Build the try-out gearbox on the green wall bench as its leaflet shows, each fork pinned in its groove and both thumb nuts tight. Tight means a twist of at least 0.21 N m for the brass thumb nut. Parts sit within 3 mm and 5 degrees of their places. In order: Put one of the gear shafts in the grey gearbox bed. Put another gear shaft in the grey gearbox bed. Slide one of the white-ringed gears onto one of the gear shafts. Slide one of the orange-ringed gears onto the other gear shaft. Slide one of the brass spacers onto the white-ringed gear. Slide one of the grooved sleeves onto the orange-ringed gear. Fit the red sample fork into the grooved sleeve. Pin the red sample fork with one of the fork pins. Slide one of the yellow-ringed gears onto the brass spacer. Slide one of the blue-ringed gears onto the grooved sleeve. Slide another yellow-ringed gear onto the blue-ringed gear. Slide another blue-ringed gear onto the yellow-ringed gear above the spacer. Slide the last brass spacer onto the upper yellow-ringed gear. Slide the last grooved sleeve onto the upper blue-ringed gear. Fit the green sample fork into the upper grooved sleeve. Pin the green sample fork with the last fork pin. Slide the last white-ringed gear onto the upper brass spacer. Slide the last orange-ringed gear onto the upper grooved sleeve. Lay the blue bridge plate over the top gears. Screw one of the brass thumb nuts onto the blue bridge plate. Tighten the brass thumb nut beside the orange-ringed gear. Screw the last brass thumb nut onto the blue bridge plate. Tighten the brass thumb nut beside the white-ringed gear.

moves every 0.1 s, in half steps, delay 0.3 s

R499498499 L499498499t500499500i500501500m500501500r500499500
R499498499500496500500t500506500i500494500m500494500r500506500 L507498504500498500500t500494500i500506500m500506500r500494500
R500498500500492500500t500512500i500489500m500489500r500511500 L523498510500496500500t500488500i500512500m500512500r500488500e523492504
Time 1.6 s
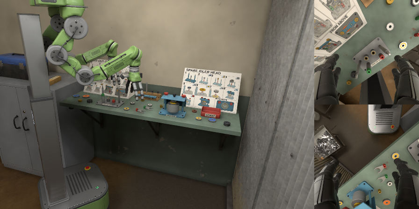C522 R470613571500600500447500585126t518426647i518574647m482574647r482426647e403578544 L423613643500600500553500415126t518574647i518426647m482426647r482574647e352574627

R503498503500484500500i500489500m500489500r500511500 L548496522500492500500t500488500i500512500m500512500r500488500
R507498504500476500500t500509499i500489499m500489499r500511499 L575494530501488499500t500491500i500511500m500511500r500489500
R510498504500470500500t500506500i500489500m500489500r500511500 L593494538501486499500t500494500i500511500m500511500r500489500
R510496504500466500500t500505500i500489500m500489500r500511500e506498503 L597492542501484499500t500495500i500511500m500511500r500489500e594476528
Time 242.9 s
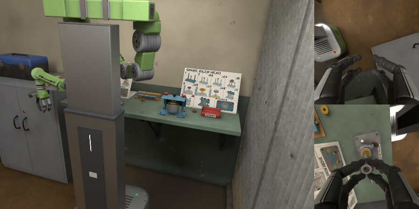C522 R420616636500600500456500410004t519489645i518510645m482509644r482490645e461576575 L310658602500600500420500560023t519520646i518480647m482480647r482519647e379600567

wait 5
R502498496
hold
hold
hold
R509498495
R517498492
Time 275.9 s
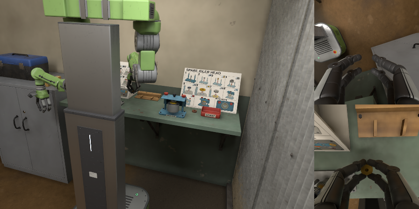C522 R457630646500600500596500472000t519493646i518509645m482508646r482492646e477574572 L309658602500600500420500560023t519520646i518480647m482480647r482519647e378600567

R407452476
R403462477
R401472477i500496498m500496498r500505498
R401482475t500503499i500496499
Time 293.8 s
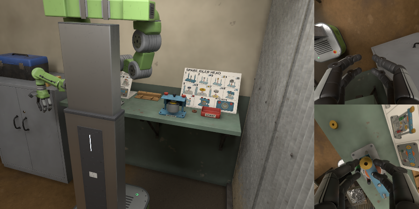C522 R407620638499600500566501575029t519477647i518523646m482523647r482477647e455565577 L310658602500600500420500560023t519520646i518480647m482480647r482519647e379600567

Rt500519493i500476489m500477489r500523489
R500498496500508500500t500526489i500467482m500469483r500530483
R495498493500546500500t500525489m500477487r500522487
R491498489500586500500t500526488i500466482m500480489r500520489
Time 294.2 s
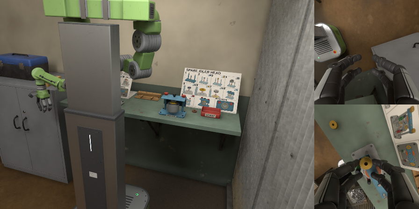C522 R407620638499600500567501575024t518479646i518519646m482513645r482487645e455565577 L310658602500600500420500560023t519520646i518480647m482480647r482519647e379600567

R487496489500604500500
R485496494500606500500
R483498496500608500500
R484498500500608500500
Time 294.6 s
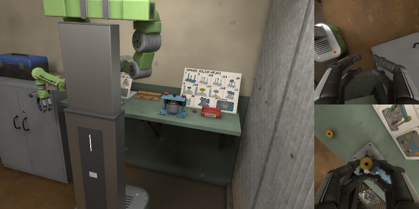C522 R406620637499600500588501548022t518480646i518519646m482505641r482495641e454566576 L310658602500600500420500560023t519520646i518480647m482480647r482519647e379600567

R484496502498608502500
R487496506500608502500
R489496509500608500500
R489496511500608500500
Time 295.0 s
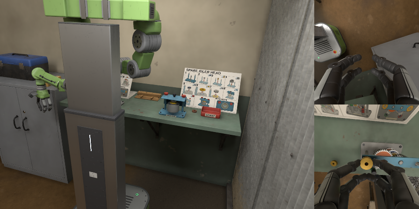C522 R402620637500600500592500460022t518481646i518519646m482505641r482495641e451570578 L310658602500600500420500560023t519520646i518480647m482480647r482519647e379600567

R493496513500606502500
R496496515500606502500
R500496514500608500500
R502496514500602500500
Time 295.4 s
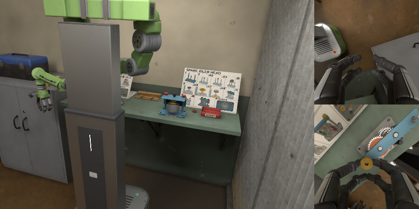C522 R400620639500600500534500406022t518481646i518519646m482505641r482495641e449571581 L310658602500600500420500560023t519520646i518480647m482480647r482519647e379600567

R501496508500562500500
R500496502500522500500
Re502482498
hold
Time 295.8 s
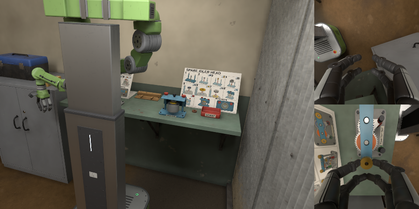C522 R400620642499600500460499408022t518481646i518519646m482505641r482495641e448571583 L310658602500600500420500560023t519520646i518480647m482480647r482519647e379600567

hold
R503496506500544502500
R507496509500588502500
R511496511500606500500
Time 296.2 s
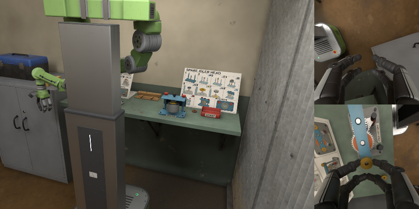C522 R400620643499600500456499410022t518481646i518519646m482505641r482495641e448570583 L310658602500600500420500560023t519520646i518480647m482480647r482519647e379600567

R513496509500608500500
R515496504500608500500
R516496502500608500500
R516496500500608500500
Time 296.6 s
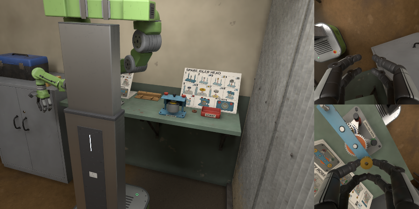C522 R402620644499600500412499453022t518481646i518519646m482505641r482495641e449572584 L310658602500600500420500560023t519520646i518480647m482480647r482519647e379600567

R516496496500608500500
R515496492498608500500
R515496490498608502500
R513496488500608502500
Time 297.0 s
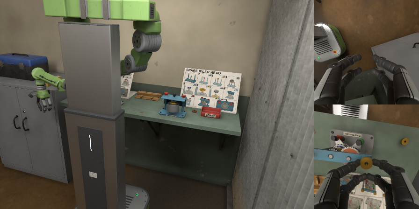C522 R405620645499600500405499532022t518481646i518519646m482505641r482495641e450576584 L310658602500600500420500560023t519520646i518480647m482480647r482519647e379600567

R509496487500604500500
R507496489500576500500
R503496494500546500500
R504496498500522500500
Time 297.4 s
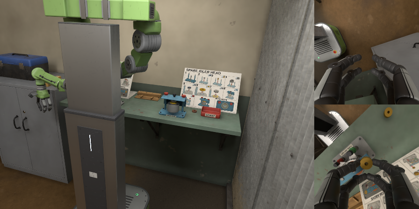C522 R407620642499600500458499591022t518481646i518519646m482505641r482495641e452580582 L310658602500600500420500560023t519520646i518480647m482480647r482519647e379600567

hold
R502496500
hold
Rt500519492i500472487m500485492r500515492
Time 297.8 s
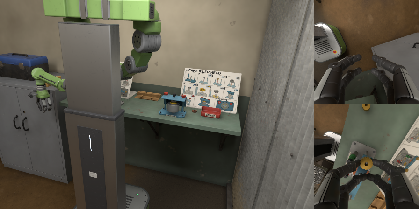C522 R408620641499600500488500599022t518481646i518519646m482505641r482495641e452581582 L310658602500600500420500560023t519520646i518480647m482480647r482519647e379600567

Rt500507498i500490497m500495498r500505498
Rt500499500i500501500m500501500r500499500
Rt500499500m500501500r500499500
Rt500499500i500502500m500501500r500499500
Rt500499500i500502500m500502500r500498500
Rt500496499i500506500m500508501r500492501
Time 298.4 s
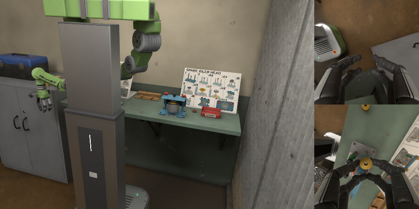C522 R408620641499600500487500599027t518478647i518520646m482507642r482493642e452581582 L310658602500600500420500560023t519520646i518480647m482480647r482519647e379600567

Rt500494499i500505500m500514503r500486503
Rm500515504r500485504
Rt500499500i500502500m500512503r500488503
Rr500493502
Rm500504501r500496501
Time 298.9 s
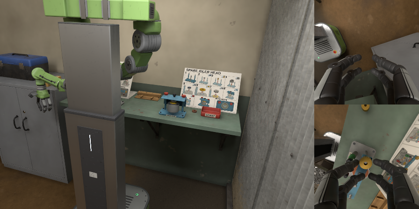C522 R408620642499600500487500599036t518473646i518525647m482516644r482484644e452580582 L310658602500600500420500560023t519520646i518480647m482480647r482519647e379600567

hold
hold
R500498504500454500500
R499498510500408500500
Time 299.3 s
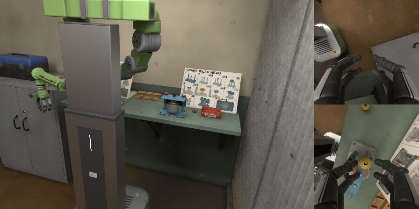C522 R408620641499600500487500599037t518473646i518526647m482525646r482475646e452581582 L310658602500600500420500560023t519520646i518480647m482480647r482519647e379600567

R495498511502392500500
R491498511502390500500
R487498508502390500500
R486496504502390500500
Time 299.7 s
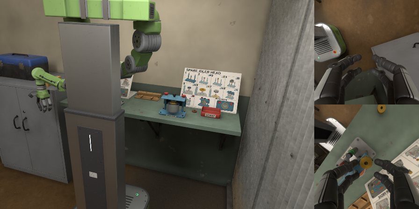C522 R408620643499600500446500584037t518473646i518526647m482526647r482474647e452579583 L310658602500600500420500560023t519520646i518480647m482480647r482519647e379600567

R486496500502390500500
R486498498500390500500
R485498494500390500500
R485498490502390500500
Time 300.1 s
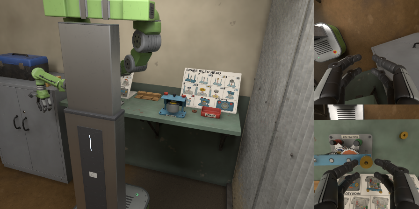C522 R405620645500600500401500517037t518473646i518526647m482526647r482474647e450575584 L310658602500600500420500560023t519520646i518480647m482480647r482519647e379600567

R488498487502390502500
R490498485500390500500
R494498483502390500500
R496498482502392500500
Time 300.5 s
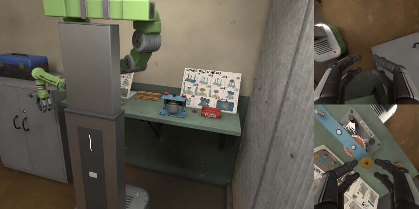C522 R401620644499600500428500430037t518473646i518526647m482526647r482474647e448572584 L310658602500600500420500560023t519520646i518480647m482480647r482519647e379600567

R500498482500392500500
R502498482500390500500
R506500481500390500500
R510498481502390500500
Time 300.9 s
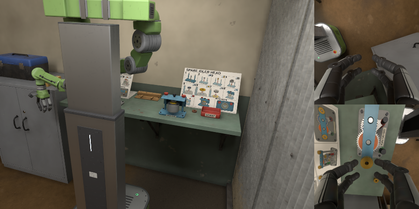C522 R399620641499600500493500400037t518473646i518526647m482526647r482474647e448571582 L310658602500600500420500560023t519520646i518480647m482480647r482519647e379600567

R514498484502390500500
R515498488500390500500
R517500490500390500500
R517498494500390500500
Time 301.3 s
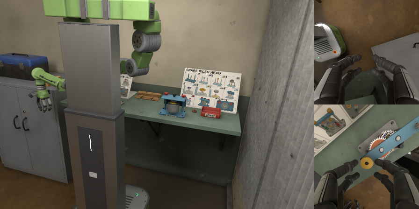C522 R401620637499600501577501436037t518473646i518526647m482526647r482474647e450570578 L310658602500600500420500560023t519520646i518480647m482480647r482519647e379600567

R518498498502390500500
R518498500502390500500
R516500502500390500500
R515498506500398500500t500502501i500497500m500497500r500503500
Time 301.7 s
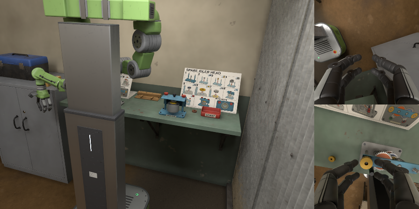C522 R404619636499600500600501503037t518473646i518526647m482526647r482474647e452569577 L310658602500600500420500560023t519520646i518480647m482480647r482519647e379600567

R511496505500436500500t500507501i500495500m500495500r500505500
R504496500500478500500t500510500m500495500
Rt500506500i500495500m500495500r500505500
R502500498t500501499i500495500m500495500r500505500
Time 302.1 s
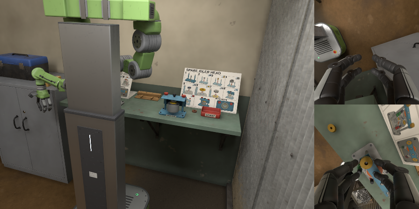C522 R407620638499600500570501572035t518474647i518525647m482525647r482475647e454565577 L310658602500600500420500560023t519520646i518480647m482480647r482519647e379600567

Rt500502499i500499500m500499500r500501500
R502500498t500512496i500487496m500487496r500512496
Rt500521492i500476489m500476489r500523489
R500498498502508500500t500527488i500467483m500469483r500531484
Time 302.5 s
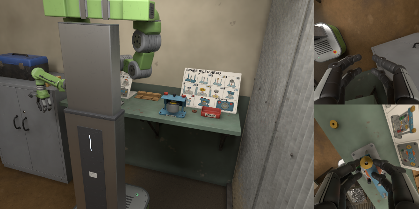C522 R407620638499600500567501575027t518478647i518521647m482519647r482481647e455565577 L310658602500600500420500560023t519520646i518480647m482480647r482519647e379600567

R497498494500546500500i500467483m500478487r500523487
R491498491500586500500t501527487i500465482m500481489
R487498491500604500500r500519490
R487498493500608500500
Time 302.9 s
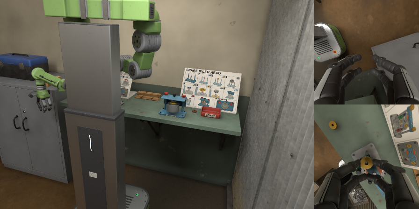C522 R406620637499600500577501564022t518481646i518520646m482505641r482495641e454566577 L310658602500600500420500560023t519520646i518480647m482480647r482519647e379600567

R486498498500608500500
R486498502500608500500
R486496504500610500500
R489496507500608500500
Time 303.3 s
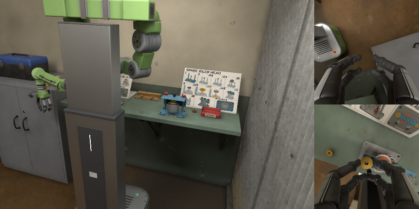C522 R403620636499600500600501490022t519482646i518520646m482505641r482495641e452569577 L310658602500600500420500560023t519520646i518480647m482480647r482519647e379600567

R491498509500608502500
R493498511500608502500
R495496513500608500500
R500496514500608500500
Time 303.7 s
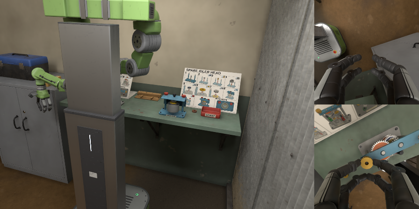C522 R400620638499600500561500421022t519482646i518520646m482505641r482495641e449571579 L310658602500600500420500560023t519520646i518480647m482480647r482519647e379600567

R502498514500608500500
R503496512500600500500
R505496506500562500500
R502496500500522500500
